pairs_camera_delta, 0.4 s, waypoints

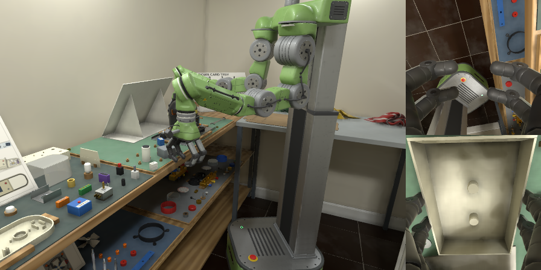R -147 -132 1743, -3 96 29, 82 19 -54, 112, tips 18 -64 148, 18 64 148, -18 64 148, -18 -64 148. L -59 94 931, -4 95 31, -77 -23 60, 35, tips 18 26 131, 18 -25 131, -18 -26 131, -18 25 130. Base. Camera 1248, 2 -96 -29

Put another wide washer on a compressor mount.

R: position x=+3 y=-4 z=+2 rotation rx=+0.1 ry=-0.9 rz=-0.4 grip=-17 thumb thumb_x=+0 thumb_y=+23 thumb_z=+2 index index_x=+0 index_y=-38 index_z=+2 middle middle_x=+0 middle_y=-38 middle_z=+1 ring ring_x=+0 ring_y=+36 ring_z=+1 | L: position x=+0 y=+0 z=+0 grip=+1 thumb thumb_x=+0 thumb_y=+0 thumb_z=+0 index index_x=+0 index_y=+0 index_z=+0 middle middle_x=+0 middle_y=+0 middle_z=+0 ring ring_x=+0 ring_y=+0 ring_z=+1 | base forward=+0 left=+0 turn_left=+0.0
